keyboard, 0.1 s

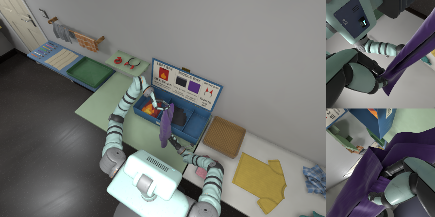R 60 1144 543, -40 -80 45, -64 60 48, 14, tips 13 26 105, 18 52 105, 4 53 105. L 33 809 561, 97 25 -4, 9 -21 97, 0, tips 11 -39 102, 18 -44 105, 2 -43 104. Base. Camera 1385, 0 83 56, 100 -1 0

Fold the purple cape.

R> a1 f1 x9 thumb 0 2 0 index 0 -1 0 middle 0 -1 0
